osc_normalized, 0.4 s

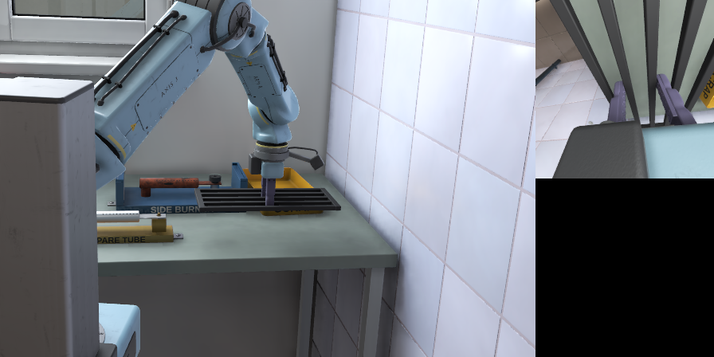R 574 -287 97, 0 -1 -100, 98 21 -1, 39. Base. Camera -752 -307 527, 96 2 -28, 3 -100 5

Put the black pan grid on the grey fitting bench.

[-0.030, -0.032, -0.386, 0.000, 0.000, 0.000, 0.19, 0.000, 0.000, 0.000]
